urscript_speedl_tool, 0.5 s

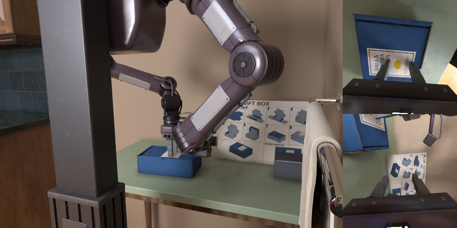R 133 282 1014, 32 26 91, 8 -97 24, 60. L -5 358 1129, 0 100 1, -33 1 -94, 46. Base. Camera 1226, -1 17 99, 100 3 0

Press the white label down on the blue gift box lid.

speedl(in_tool([-0.001, 0.000, 0.001, 0.00, 0.00, 0.00]), a=5) # right
rq_move(116) # right
speedl(in_tool([-0.056, 0.005, -0.129, -0.01, 0.00, 0.00]), a=5) # left
rq_move(55) # left
set_base([0.000, 0.000, 0.000])
